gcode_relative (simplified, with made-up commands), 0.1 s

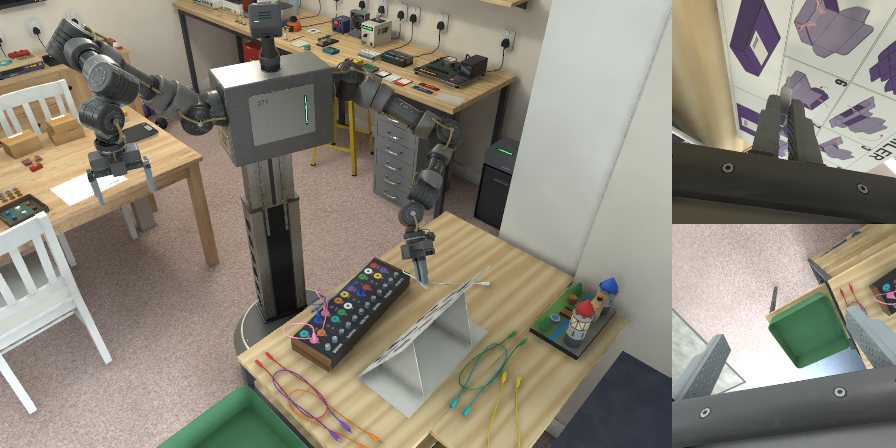R 373 -512 1387, 0 0 -100, 0 100 0, 110. L 620 241 967, 68 -15 -72, 73 20 65, 9. Base. Camera 1558 -504 2115, -71 34 -62, 44 90 -2

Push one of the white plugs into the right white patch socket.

T2 G91 G1 X1.0 Y-17.8 Z-0.4 A-4.2 B0.9 C5.4 S0.0
